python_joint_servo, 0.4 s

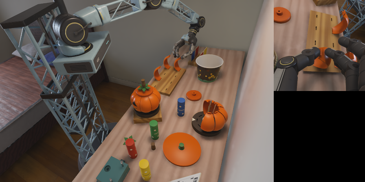R joints -43 83 -11 45 -3 101 -122, 634 381 151, -45 -62 -64, -88 43 20, 10, tips 0 -10 175, 30 51 178, 0 23 178, -30 50 178. Torso joints 694. Base. Camera 510 -794 818, -17 75 -64, 99 10 -14
arm.servo_j([-0.743, 1.451, -0.195, 0.784, -0.046, 1.761, -2.137])
arm.gripper.move(0.010)
arm.move_thumb(0.000, -0.010, 0.175)
arm.move_index(0.030, 0.051, 0.178)
arm.move_middle(0.000, 0.023, 0.178)
arm.move_ring(-0.030, 0.050, 0.178)
torso.move(0.694)
base.move(0.000, 0.000, 0.000)

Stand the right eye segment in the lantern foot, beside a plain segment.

arm.servo_j([-0.741, 1.459, -0.194, 0.775, -0.046, 1.760, -2.136])
arm.gripper.move(0.009)
arm.move_index(0.030, 0.051, 0.179)
